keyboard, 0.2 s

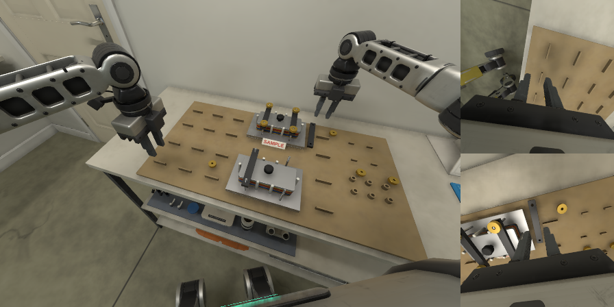R 319 368 490, 0 100 0, 95 0 -32, 26. L -198 341 311, 0 100 0, 31 0 95, 28. Base. Head -10 50. Camera 475, 0 77 64, 100 0 0

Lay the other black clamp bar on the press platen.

R> f5 w2
